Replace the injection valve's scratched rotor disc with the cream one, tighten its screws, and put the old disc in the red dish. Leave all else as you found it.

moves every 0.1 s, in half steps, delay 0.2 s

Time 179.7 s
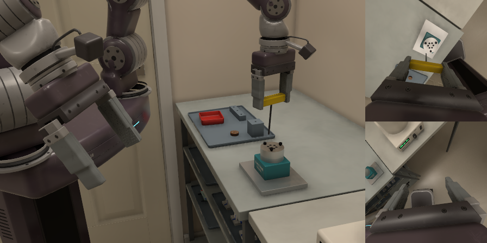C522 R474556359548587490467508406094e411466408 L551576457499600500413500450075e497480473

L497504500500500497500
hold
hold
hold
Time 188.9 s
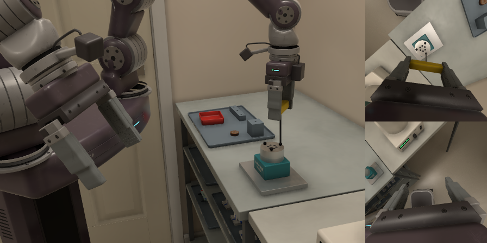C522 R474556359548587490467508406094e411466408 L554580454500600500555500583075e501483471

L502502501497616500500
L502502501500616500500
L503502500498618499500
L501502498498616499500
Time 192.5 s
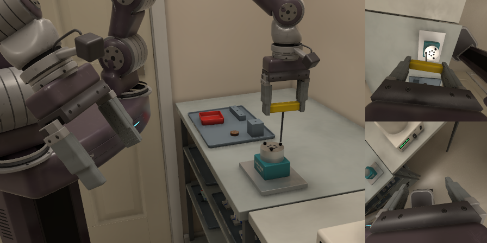C522 R474556359548587490467508406094e411466408 L555579452500600500403500476075e501483471

L497508500
L497506500500500500500
hold
L499502502
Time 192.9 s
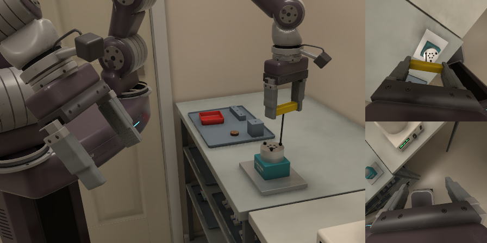C522 R474556359548587490467508406094e411466408 L556580453500600500414500449075e502484471

hold
hold
L498502499500548500500
L496502499498598499500
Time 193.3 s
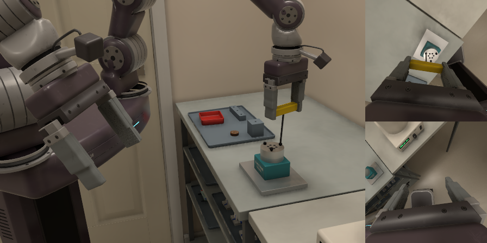C522 R474556359548587490467508406094e411466408 L556581453500600500414500449075e502484471

L496502499498614499500
L496502499499616502500
L496502499499616502500
L494502501497616500500
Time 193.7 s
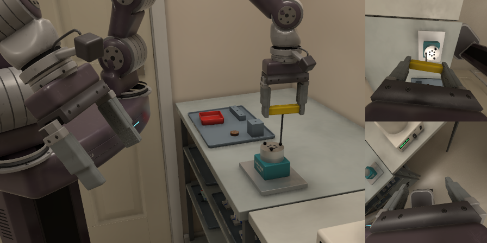C522 R474556359548587490467508406094e411466408 L555581453500600500400500493075e501484471

L496502502497616500500
L496502502498616499500
L496502502500616500500
L498502503500616500500
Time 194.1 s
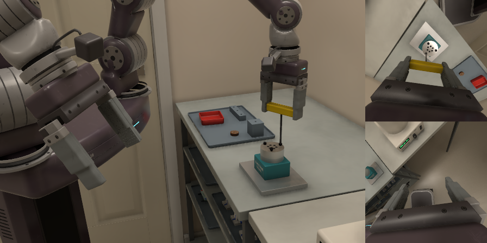C522 R474556359548587490467508406094e411466408 L554581453500600500440500580075e501483471

L499502504499616502500
L499502504499616502500
L499502504498616499500
L500502503498616499500
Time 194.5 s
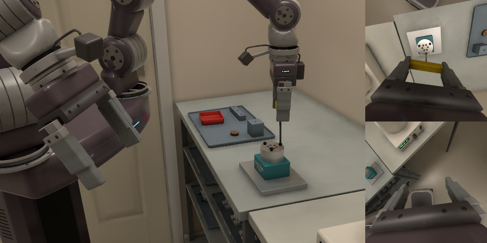C522 R474556359548587490467508406094e411466408 L554581453500600500513500599075e501483471

L500502503500616500500
L502502501500616500500
L502502501499616502500
L502502501499618502500
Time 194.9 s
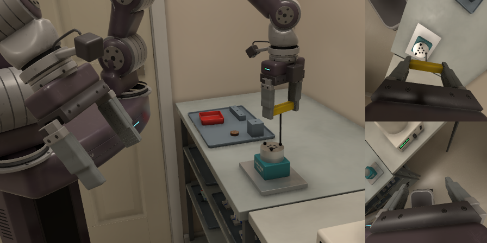C522 R474556359548587490467508406094e411466408 L554581454500600500591500542075e501483471

L502502501498616499500
L501502498498616499500
L501502498498616499500
L501502498497616500500
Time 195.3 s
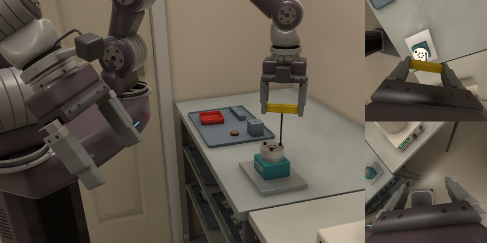C522 R474556359548587490467508406094e411466408 L555581454500600500590500456075e502484471

L501502498499616502500
L500500497500608500500
L498494499498566499500
L497488500498516499500
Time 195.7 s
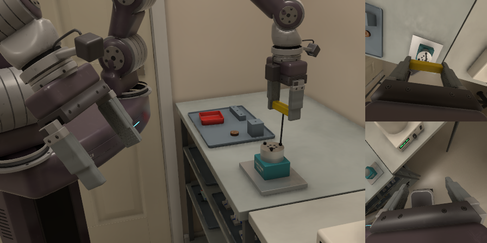C522 R474556359548587490467508406094e411466408 L556581454500600500523500403075e502484471

L499486502500454500500
L498492503502406501500
L498498503502390501500
L496498502502388501500
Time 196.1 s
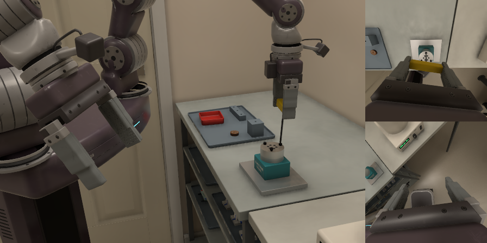C522 R474556359548587490467508406094e411466408 L556579454500600500510500401075e501483471

L495498504503386500500
L493498503503384500500
L494498501500384500500
L496498499500386500500
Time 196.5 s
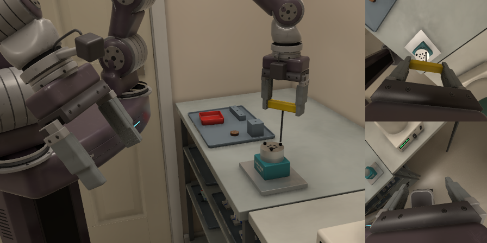C522 R474556359548587490467508406094e411466408 L555579454500600500582500443075e501483471

L496500499502386501500
L494500498502386501500
L494498498503386500500
L497498498501384498500
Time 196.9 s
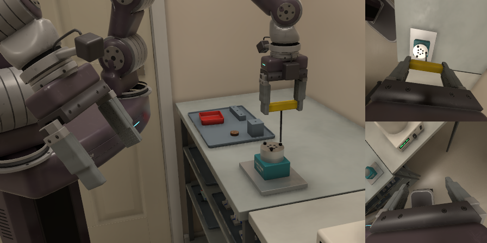C522 R474556359548587490467508406094e411466408 L555579454500600500596500528075e501483472

L498498496500384500500
L498498496500386500500
L500498497500386500500
L500498497500386500500
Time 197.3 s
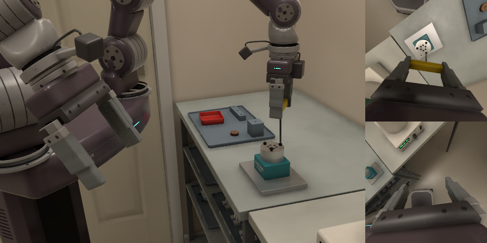C522 R474556359548587490467508406094e411466408 L554579454500600500538500592075e500483471

L501498498502384501500
L501498498502384501500
L501498498501386498500
L501498498501386498500
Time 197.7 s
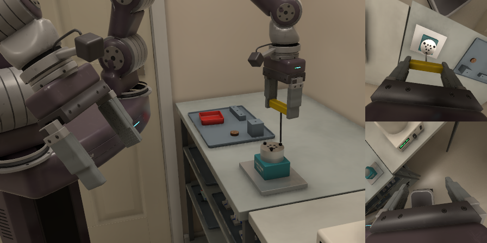C522 R474556359548587490467508406094e411466408 L554579453500600500452500588075e501483471

L500498500500386500500
L502498501500386500500
L503498502503384500500
L503498502503394500500
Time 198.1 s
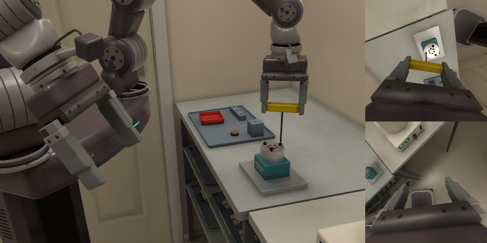C522 R474556359548587490467508406094e411466408 L555579452500600499402500519075e501483471

L500502500500436500500
L497506500500478500500
L499508502
L499506502
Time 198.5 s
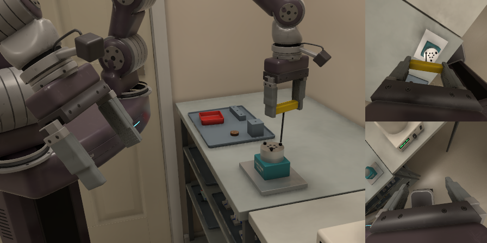C522 R474556359548587490467508406094e411466408 L556579453500600500414500449075e501483471

L497504500500500500500
hold
hold
L497502500500546500500
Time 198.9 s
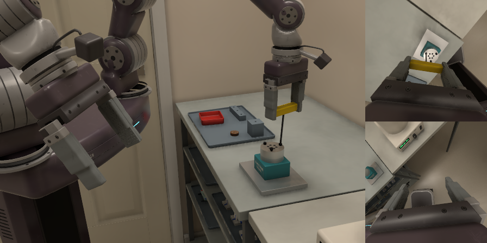C522 R474556359548587490467508406094e411466408 L556581453500600500415500448075e502484471

L496502499499594502500
L496502499499610502500
L494502501497612500500
L494502501498612499500
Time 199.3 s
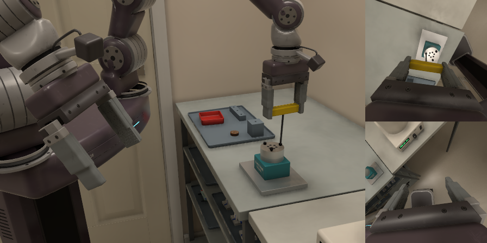C522 R474556359548587490467508406094e411466408 L555581453500600500402500480075e502484470

L494502501500612500500
L496502502500612500500
L496502502499612502500
L498502503499612502500
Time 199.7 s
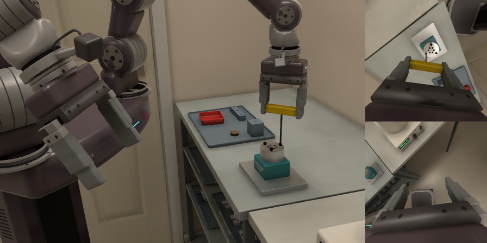C522 R474556359548587490467508406094e411466408 L554581453501600500420500561075e501483471

L498502503500612500500
L498502503498612499500
L499502504498612499500
L499502504499612502500
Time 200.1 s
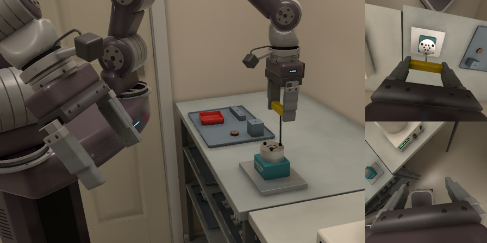C522 R474556359548587490467508406094e411466408 L554581453500600500493500600075e501483471

L500502503500612500500
L500502503500612500500
L500502503500612500500
L502502501498612499500
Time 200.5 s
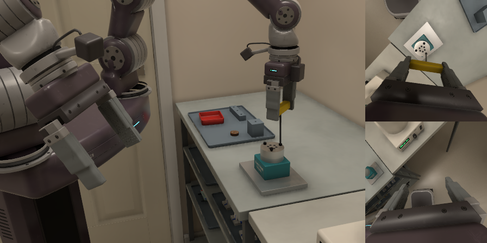C522 R474556359548587490467508406094e411466408 L554581454500600500571500571075e501483471

L502502501497612500500
L502502501499610502500
L501502498500610500500
L501502498498612499500
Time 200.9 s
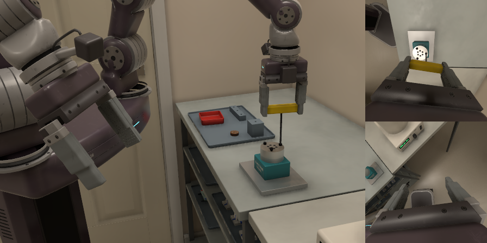C522 R474556359548587490467508406094e411466408 L555581454500600500600500493075e501484471

L501502498498612499500
L501502498497612500500
L501500498497604500500
L498488499498564499500
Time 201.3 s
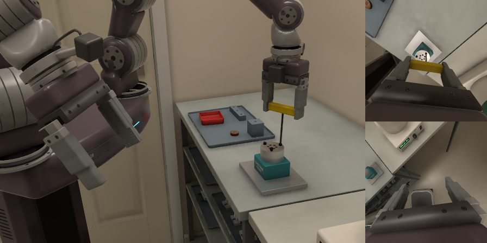C522 R474556359548587490467508406094e411466408 L556581454500600500560500420075e502484471

L498476499501516498500
L494478498500458500500
L490490497500414500500
L488498496502396501500
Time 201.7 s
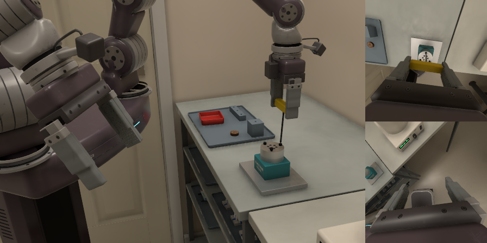C522 R474556359548587490467508406094e411466408 L556579454500600500516500401075e501483471

L486500495502394501500
L486498495502394501500
L486498495502394501500
L487498493500392500500
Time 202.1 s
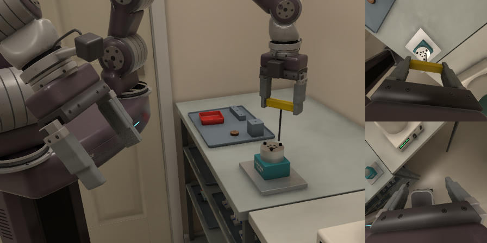C522 R474556359548587490467508406094e411466408 L554578453500600500579500439075e499482471

L487498491500392500500
L487498491502394501500
L489498492502394501500
L489498492501392498500
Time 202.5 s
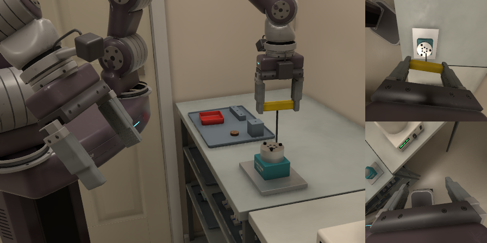C522 R474556359548587490467508406094e411466408 L551578451500600500599500517075e498481471

L490498490501392498500
L490498490500394500500
L490498490500394500500
L490498490502392501500
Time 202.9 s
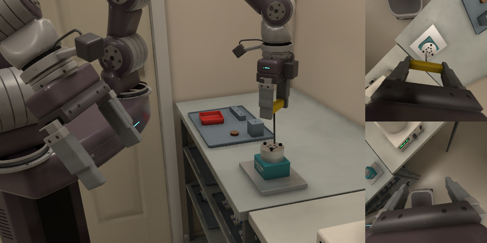C522 R474556359548587490467508406094e411466408 L549578449500600500554500584075e496481470

L491498491502392501500
L496498495500394500500
L501498498500394500500
L503498500500392500500
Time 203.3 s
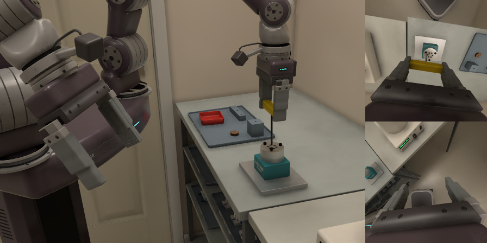C522 R474556359548587490467508406094e411466408 L547577447500600500475499597075e496480469

L503500500501392498500
L503498500501392498500
L501498498501392498500
L502498501501394498500
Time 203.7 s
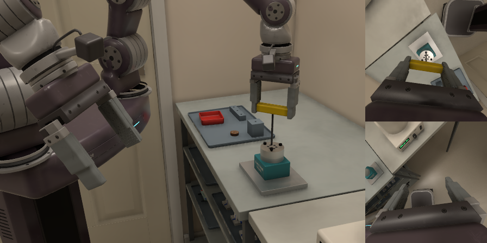C522 R474556359548587490467508406094e411466408 L548578446500600500412500547075e496481469

L500498503500402500500
L500498503500438500500
hold
L500498500500498500500
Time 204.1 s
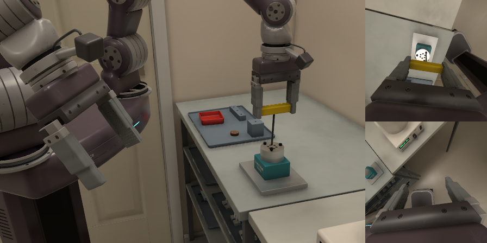C522 R474556359548587490467508406094e411466408 L548578446500600500405500469075e496481469

hold
L497498500500498500500
L497502500
L500504500
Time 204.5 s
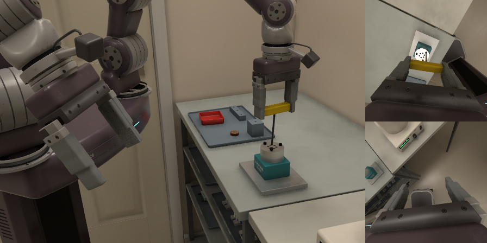C522 R474556359548587490467508406094e411466408 L549578446500600500408500460075e497481469

L500506500
L499506502
L497506500
L497506500
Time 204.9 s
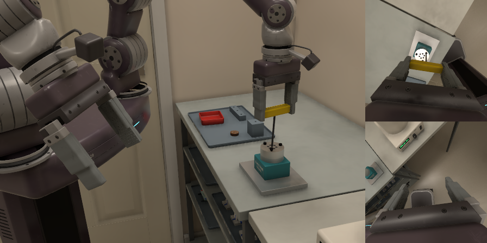C522 R474556359548587490467508406094e411466408 L549579446500600500409500459075e497481468

hold
hold
L500502500500508500500
L498502499500550500500
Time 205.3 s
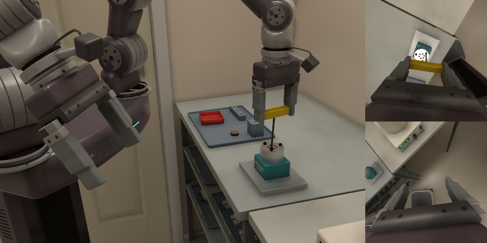C522 R474556359548587490467508406094e411466408 L548580446500600500409500459075e497482468

L496500499498592499500
L496502499497610500500
L496502499497614500500
L497502500497614500500
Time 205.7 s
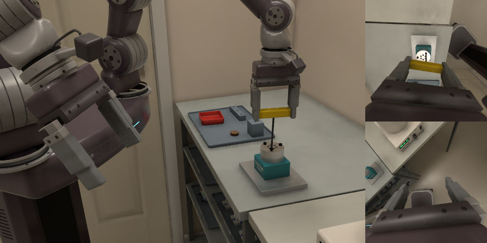C522 R474556359548587490467508406094e411466408 L548580446500600500400500506075e497482468

L496504502497614500500
L496504502497614500500
L496504502498614499500
L498504503500614500500
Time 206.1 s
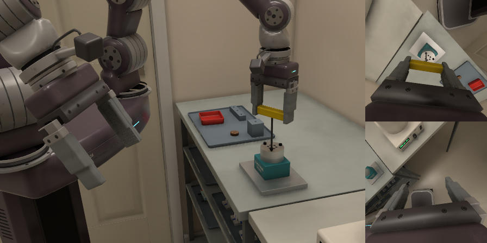C522 R474556359548587490467508406094e411466408 L547580446500600500441500581075e497481468

L499504502499614502500
L500504503499614502500
L500504503499614502500
L500504503497612500500
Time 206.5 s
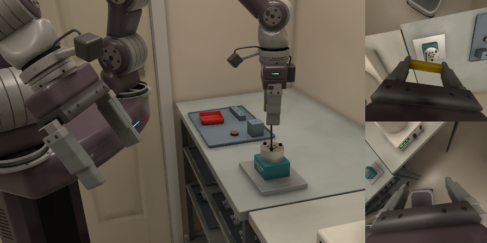C522 R474556359548587490467508406094e411466408 L547580447500600500526500597075e496481469

L500504503497614500500
L502504501498614499500
L502504501500614500500
L502504501499614502500
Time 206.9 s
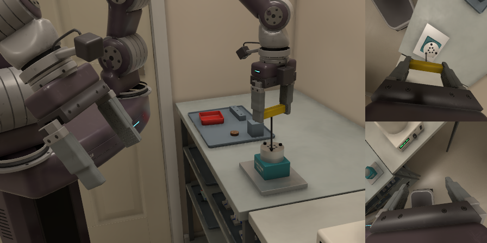C522 R474556359548587490467508406094e411466408 L547580448500600500591500542075e497481469

L503504500497614500500
L503504500497614500500
L501504498498614499500
L501504498498612499500
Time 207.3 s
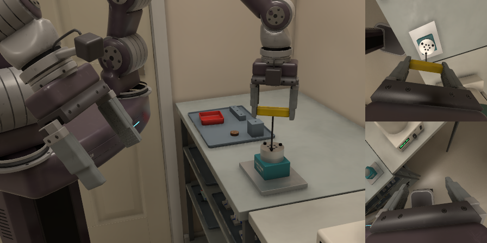C522 R474556359548587490467508406094e411466408 L548580448500600500590500456075e497481469

L502504497498614499500
L501504496498614499500
L500504497498606499500
L501504498497566500500
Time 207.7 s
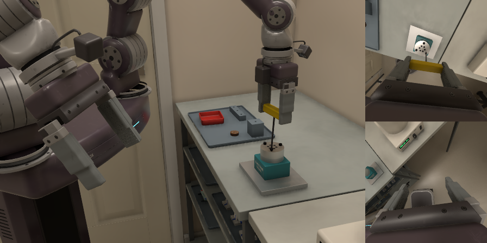C522 R474556359548587490467508406094e411466408 L549580447500600500524500403075e498482469

L500504500
L500504500500502500500
hold
L500500500
